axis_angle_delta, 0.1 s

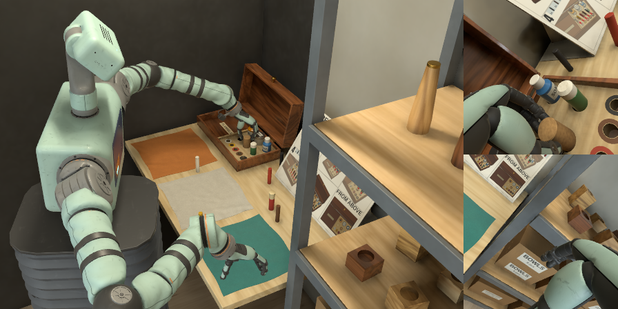R 400 -258 202, 0 0 -100, 99 17 0, 81, tips 13 -10 103, 18 89 104, 3 90 105. L 482 531 74, 0 -4 -100, -100 8 -1, 23, tips 12 -19 105, 18 -57 106, 3 -52 104. Base. Camera 313 -1149 1218, 5 81 -59, 100 -6 0

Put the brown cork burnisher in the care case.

right rotation: 1.00 0.04 0.08 0.1; thumb: 0.0 0.0 0.0; index: 0.0 0.0 0.0; middle: 0.0 0.0 0.0
left position: 0.0 0.0 0.0; gripper: 2.7; thumb: 0.0 0.3 0.0; index: 0.0 -0.3 0.0; middle: 0.0 -0.4 0.0
base: 0.0 0.0 0.0
